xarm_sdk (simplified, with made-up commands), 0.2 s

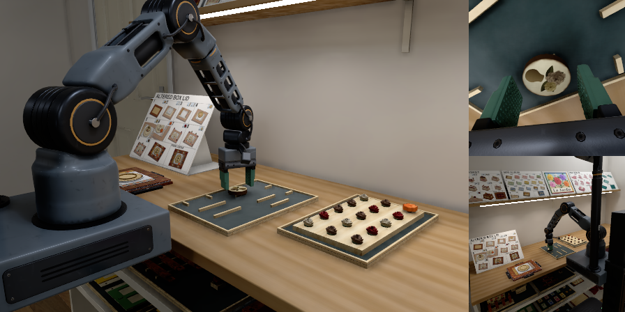R 546 107 844, -1 0 -100, -94 34 0, 66. Base. Camera -180 -663 1165, 66 71 -22, 73 -68 -1
arm.set_servo_cartesian([545.7, 107.5, 844.3, 179.7, -0.3, -109.7])
arm.set_gripper_position(599)
base.move(0.0, 0.0, 0.0)

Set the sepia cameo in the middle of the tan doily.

arm.set_servo_cartesian([546.0, 107.6, 834.5, 179.8, -0.3, -109.7])
